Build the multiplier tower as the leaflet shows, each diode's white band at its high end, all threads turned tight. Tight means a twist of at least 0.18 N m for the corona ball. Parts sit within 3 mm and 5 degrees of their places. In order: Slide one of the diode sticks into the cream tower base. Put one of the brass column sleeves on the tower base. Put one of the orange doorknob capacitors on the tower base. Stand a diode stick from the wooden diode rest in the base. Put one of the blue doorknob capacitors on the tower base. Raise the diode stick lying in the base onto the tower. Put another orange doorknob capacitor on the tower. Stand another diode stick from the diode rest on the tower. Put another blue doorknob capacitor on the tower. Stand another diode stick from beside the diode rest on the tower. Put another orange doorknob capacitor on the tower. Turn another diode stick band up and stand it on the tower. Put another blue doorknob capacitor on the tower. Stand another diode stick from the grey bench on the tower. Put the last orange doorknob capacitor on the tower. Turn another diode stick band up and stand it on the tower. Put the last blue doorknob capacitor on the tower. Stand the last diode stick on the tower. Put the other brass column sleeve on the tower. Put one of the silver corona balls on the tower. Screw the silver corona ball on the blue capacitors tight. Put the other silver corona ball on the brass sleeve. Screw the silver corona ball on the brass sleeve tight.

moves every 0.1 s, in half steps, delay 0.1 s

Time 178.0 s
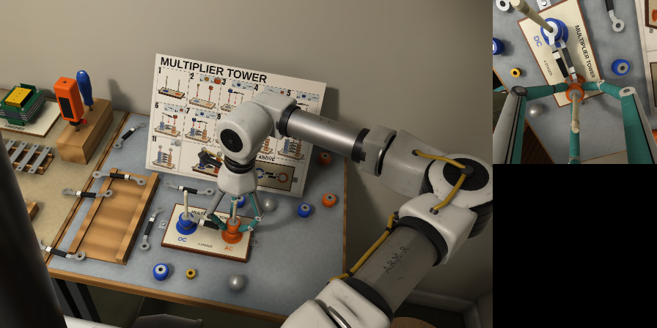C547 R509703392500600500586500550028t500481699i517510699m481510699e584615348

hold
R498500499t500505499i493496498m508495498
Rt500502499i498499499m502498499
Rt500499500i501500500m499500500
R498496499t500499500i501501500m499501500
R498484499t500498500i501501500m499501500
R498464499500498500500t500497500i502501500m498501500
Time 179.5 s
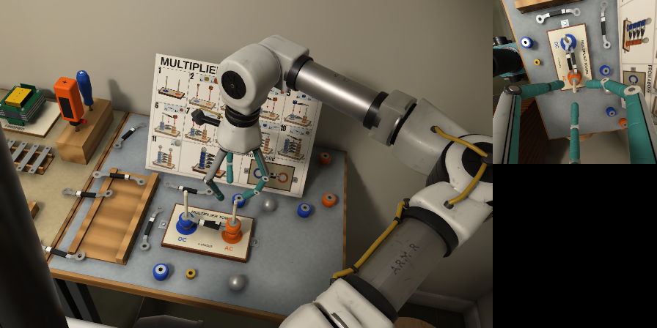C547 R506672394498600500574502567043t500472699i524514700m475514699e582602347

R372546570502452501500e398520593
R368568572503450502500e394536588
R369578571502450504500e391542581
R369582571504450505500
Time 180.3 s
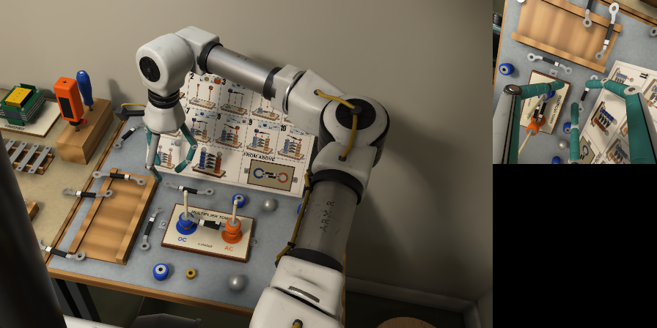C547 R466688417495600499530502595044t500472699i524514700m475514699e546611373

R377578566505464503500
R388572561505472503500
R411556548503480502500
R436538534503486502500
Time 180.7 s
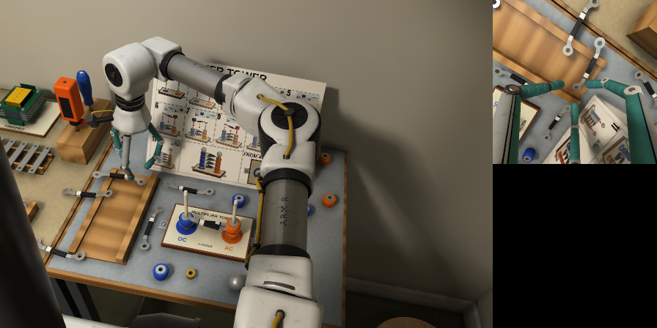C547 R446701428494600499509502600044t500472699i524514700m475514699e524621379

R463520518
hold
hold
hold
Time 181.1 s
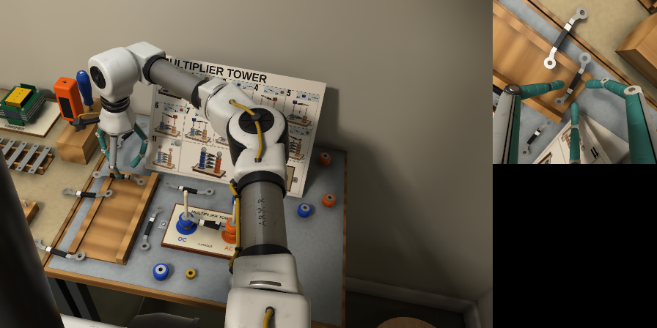C547 R438706433493600499503501600044t500472699i524514700m475514699e515625380

hold
R495510494501500498500t500503500i498498500m501499501
R493522493t500505500i496497500m503498501
R490532493501498498500t500505500i496497500m504498500
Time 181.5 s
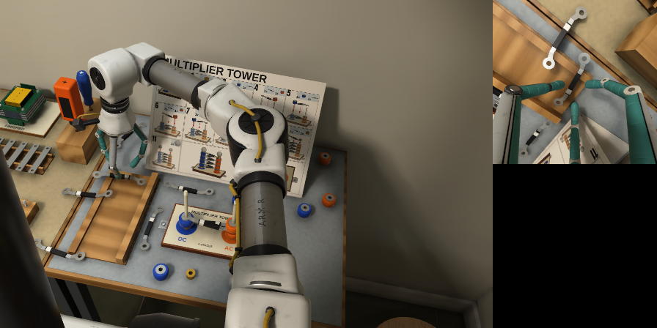C547 R438707433494600500503500600041t500474699i523513700m476514700e515626380

R492532494t500505500i495498500m505497500
R493526495t500505500i495498500m505497500
R495520497t500505500i496498500m505498500
Rt500505500i496497500m505497500
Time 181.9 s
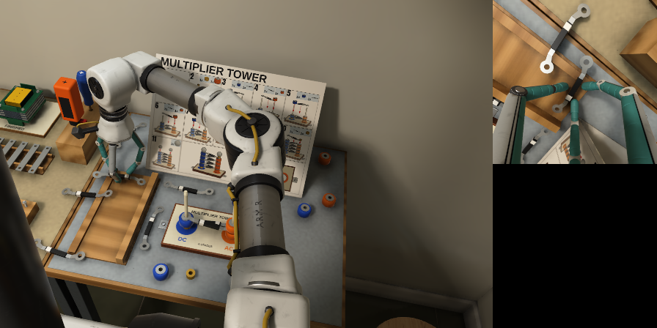C547 R437712432494600500503500600027t500481699i517510699m482510700e514628380

Rt500505500i496498500m505497500
Rt500505500i497498500m505497500
Rt500505500i497498501m505497500
Rt500499500m501499500
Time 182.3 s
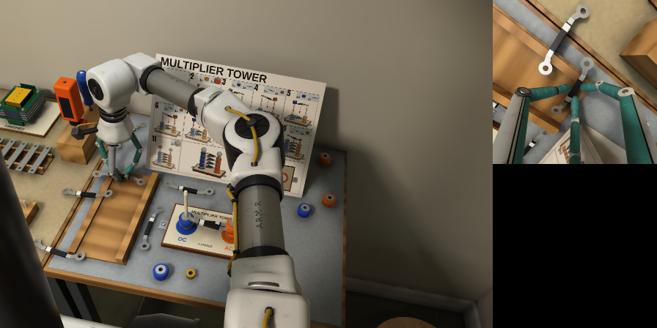C547 R436713432493600501502499600017t500487700i515509699m488507700e514629380

Rt500499500i497497501
Ri496497500
R502494497
R504478498i496497500
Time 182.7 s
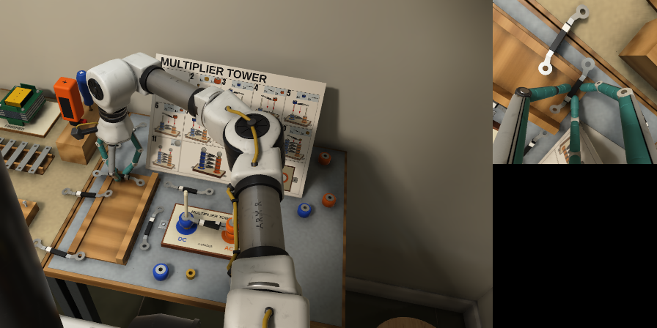C547 R436712432493600501502499600017t500486700i514509700m488507700e514629380

R505444496i496497500
R508408496498502496500t500506498i495497498m507496497
R522380486497504493500t500512496i489493495m515491494
R541372475497504491500t500517493i482489491m520488491e524422493
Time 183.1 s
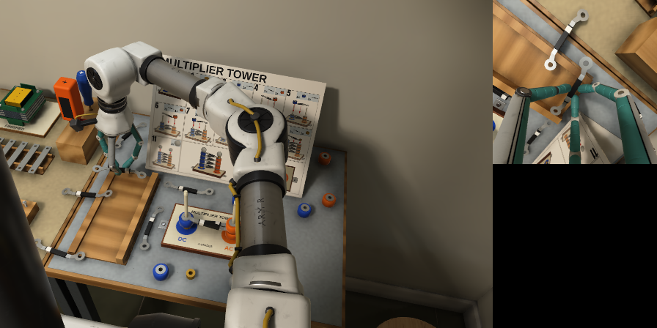C547 R438704432495600500503500600011t500487699i509507699m491506699e514625380

R570384458496506488500t500517493i485488492m515488493e554424488
R593404442495506487500t500518494i487488494m512487494e580430482
R611430430493506485500t500516495i488488494
R621452423493506485500m512486494
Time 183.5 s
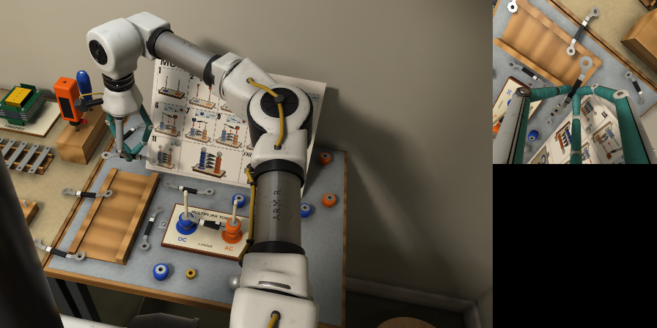C547 R449686425501600499506501600005t500488699i505506697m496506698e522613378

R626466419494508484500
R629472418494508484500t500517494i489487494m511486494
R628472415494506484500
R627474417495506487500i491488495m510486494e608474452
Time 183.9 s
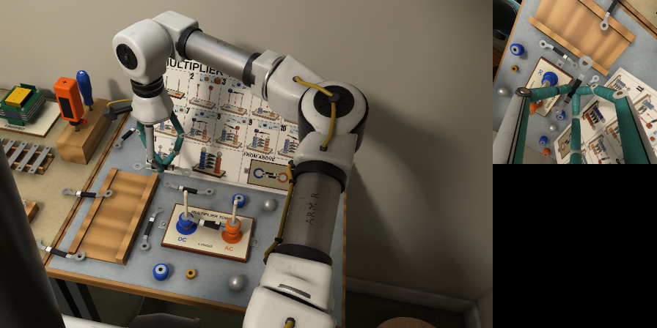C547 R471680413508600496510503599005t500488699i505505697m496505698e540606373

R619476421495506487500e599474451
R606478430495504489500t500517494i492488495m509486494
R580482446496504492500
R556488461m508486495
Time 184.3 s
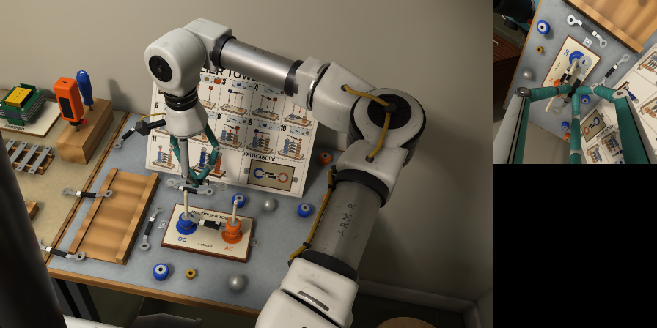C547 R490677400514599494513504599005t500487699i505505698m495505698e557602365

R530496477
R512500489499500497500
hold
Ri493487496m507485495
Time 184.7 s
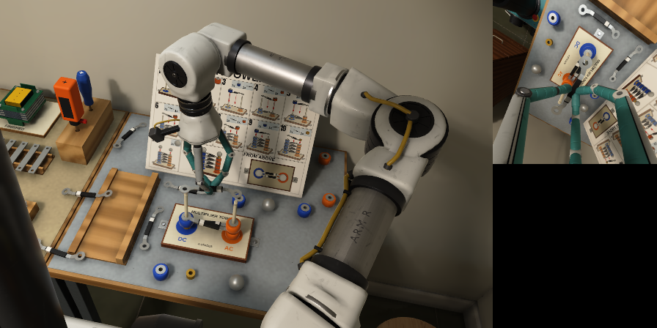C547 R496676397516598493514505599005t500487699i505505698m495505698e563601362

hold
hold
R500502500499504502500t500516494i488492493m514490493
R502504501499508502500t500515495i489492494m513491494
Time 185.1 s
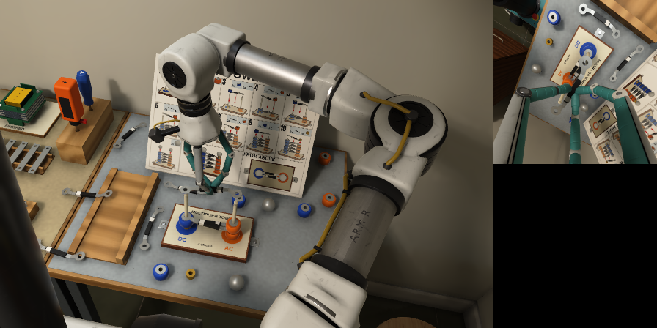C547 R496676397516598493514505599005t500487699i505505698m495504698e563601362

R502508501499508502500
R500510500499506502500t500515495i488491494m513489493
R498512499
R498512499
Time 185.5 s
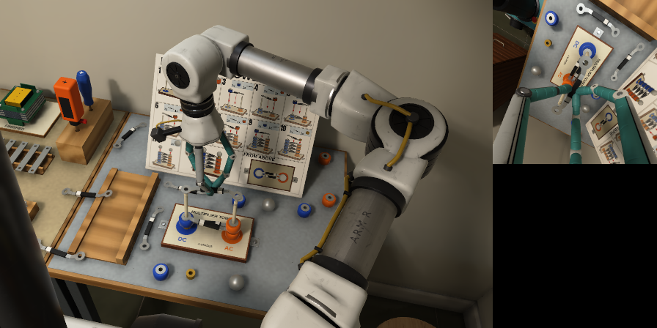C547 R496678397515599491518506598005t500488699i505505697m496505698e564602362

R498512499
R497510498
R497506498
hold
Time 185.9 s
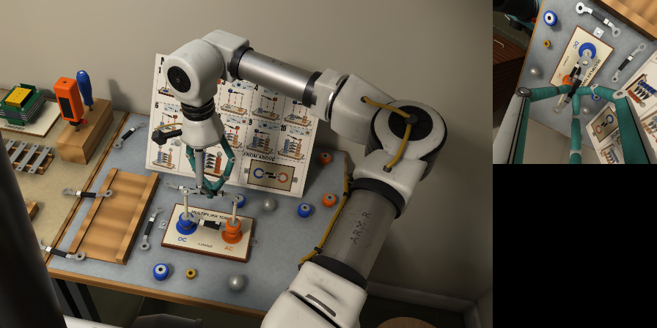C547 R496680397515599491518506598005t500488699i505505697m496505698e564603362

hold
hold
R497504498
R497510498
R498516499
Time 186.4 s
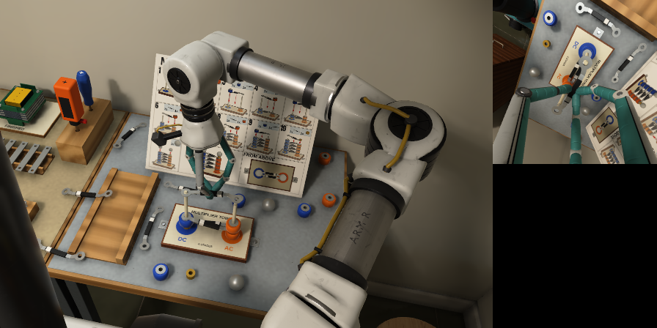C547 R496681397515599491518506598005t500488699i505505697m496505698e564604362

R498516499
hold
hold
R497500498t500516494i488490494
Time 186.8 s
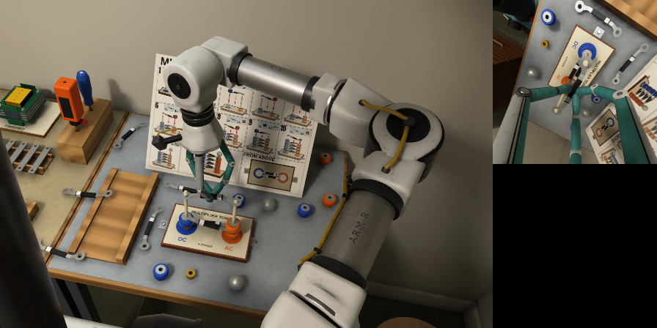C547 R496683397515599491518506598005t500488699i505505697m496505698e564605362

hold
hold
R497500498t500517494i487489493m514488492
R498502499i486489493m515487492
R498510499
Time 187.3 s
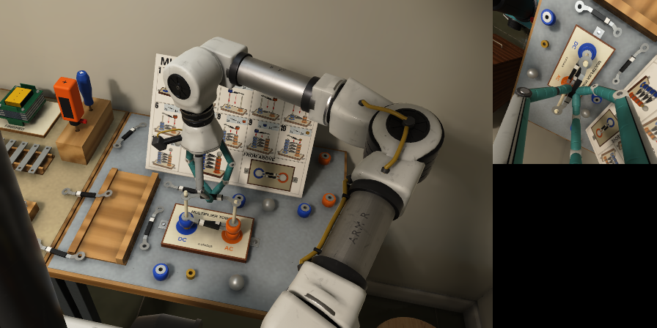C547 R496683397515599491518506598005t500488699i505505697m496505698e564605363

R498514499
R497512498
R497506498
hold
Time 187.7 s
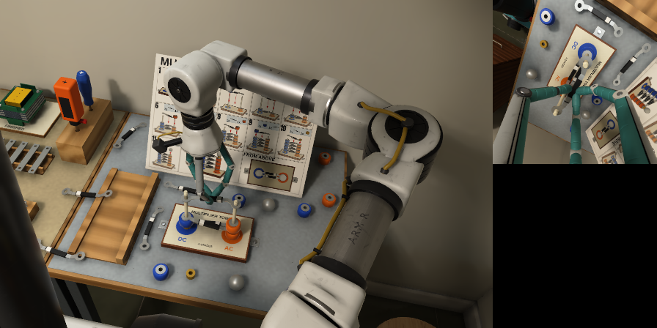C547 R496685397515599491518506598005t500488699i505505697m496505698e564606363

hold
hold
R498530499
R498562499e500526507
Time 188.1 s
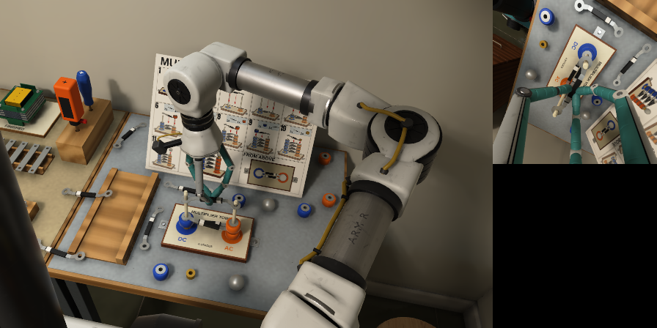C547 R496686397515599491518506598005t500488699i505505697m496505698e564607363

R498580499e498536511
R498574499
R498554499
R498538496m514487493
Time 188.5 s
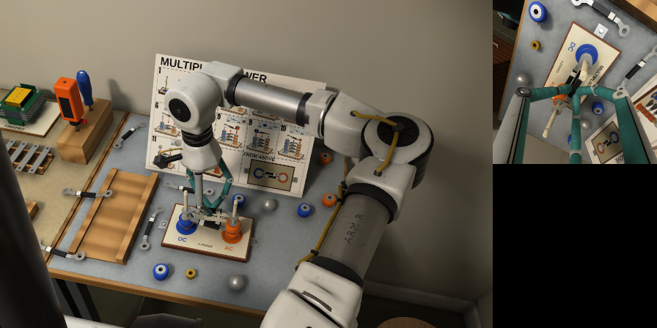C547 R496698397515598491518506598005t500488699i505505697m496505698e564611364

R499522497
R498512499
hold
hold
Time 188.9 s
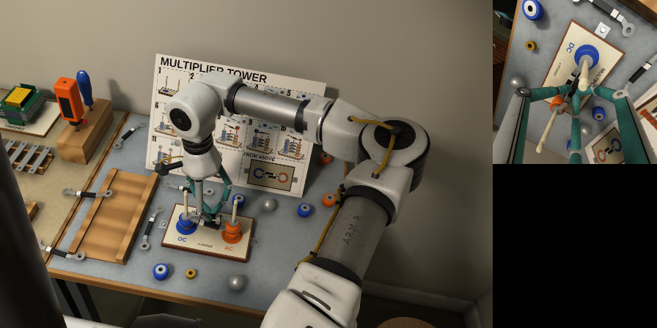C547 R496702397515599491518506598005t500488699i505505697m496505698e564614365

R497500498
hold
hold
hold
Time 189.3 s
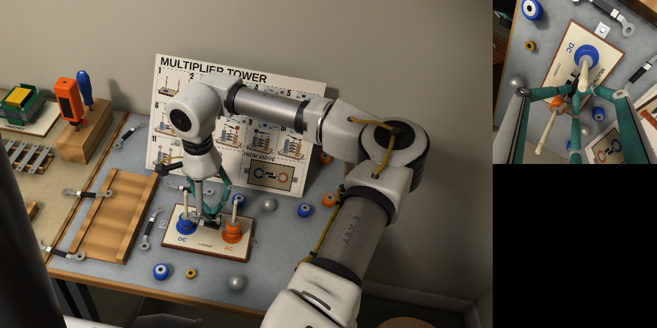C547 R496702397515599491518506598005t500488699i505505697m496505698e564614365

Rt500508498i493495497m507494497
R498500499t500501500i500500501m500500501
Rt500499500i501500500m499500500
R498496499t500499500i501500500m499500500
R498484499t500498499i502501499m498501499
R498462499500504500500t500498500i503501500m498501500
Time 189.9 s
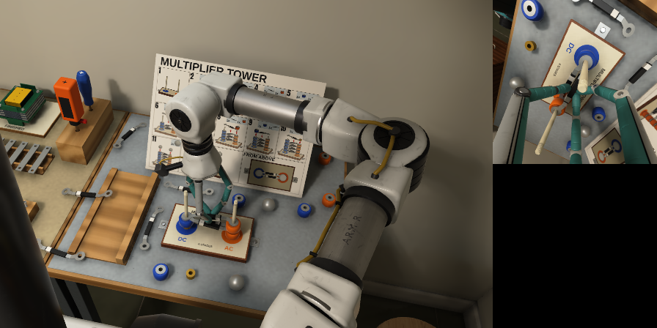C547 R496702397515599491518506598009t500485699i506507698m494507698e564614365

R499426497503512499500t500491500i510504501m489505501
R498392496504524501500t500487500i515507501m484507501
R490366486509542501500t500484500i518509501m481508501e510432475
R477360470511556502500t500486500i515508501m485507500e508426471
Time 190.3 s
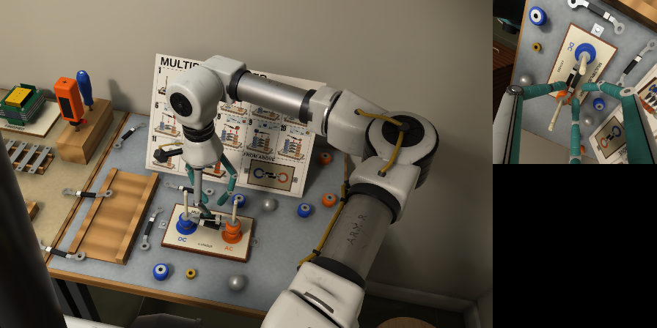C547 R496690397513599492526505596036t500473699i519512699m480513699e565610363

R454400440512568503500t500493500m491505500e501438477
R431452409514576505500i505502500
R418510393514582505500m498501500
R414548388513584506500m499500500
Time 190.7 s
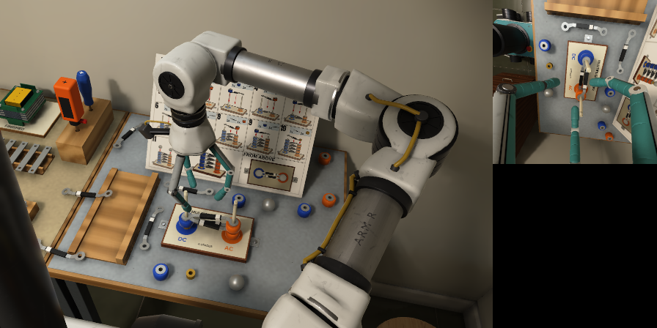C547 R489676388509599495559499581060t500463699i532519699m469519699e565599360

R418580393510582507500
R428602403509580508500e470516526
R444618426506570509500e470532530
R461620444504560508500
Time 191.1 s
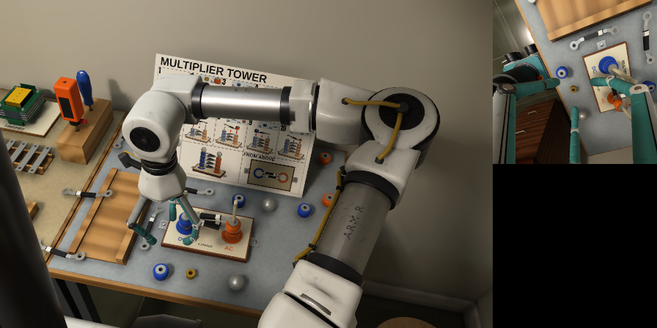C547 R476689372504600499588497547061t500463699i532519699m468519699e560599363

R475604466503542507500
R488576482501528506500
R494544491
hold
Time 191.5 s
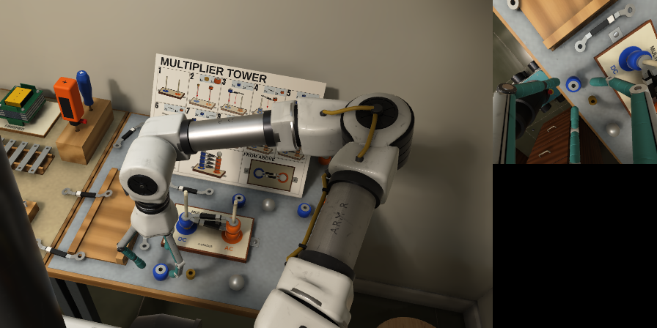C547 R472705367501600499597500525061t500463699i532519699m468519699e556605367

hold
hold
hold
R497512501t500502500i498499500m502499500
R496526499t500504500i496498500m504498500
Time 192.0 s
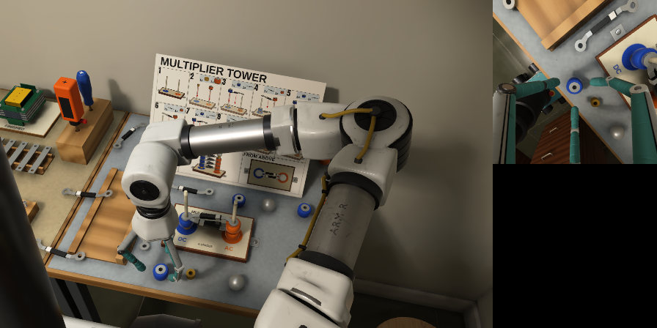C547 R472707366500600499597500523061t500463699i532519699m468519699e556606367

R496534499t500504500m504498500e493516507
R496534499t500504500i496497500m504498500
R497528498503500499500t500504500i496497500m504497500
R497520498t500504500i496498500m504497500
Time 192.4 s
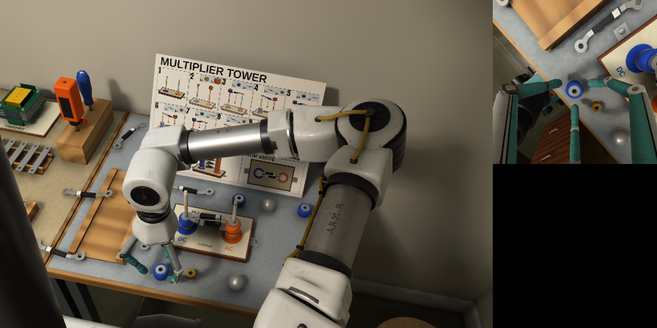C547 R471711367500600499597500523052t500468699i528516699m472516699e555609369

Rt500504500i496498500m504497500
R498504499t500504500i496498500m504498500
Rt500504500i496498500m504498500
Rt500504500i496498500m504498500
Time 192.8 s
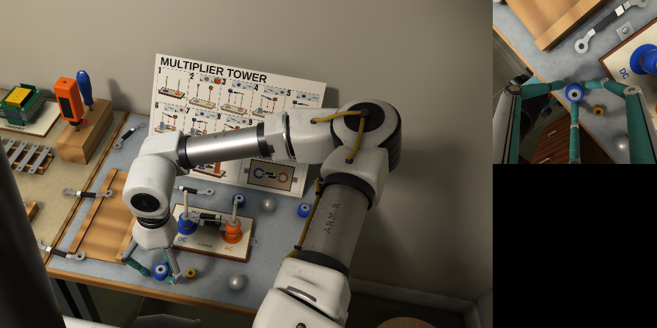C547 R471714367500600500597500523040t500473699i523513699m478513699e554610369

Rt500504500i496498500m504498500
Rt500504500i496498500m504498500
Rt500504500i496498500m499500500
Rt500500501i500499500m501499500
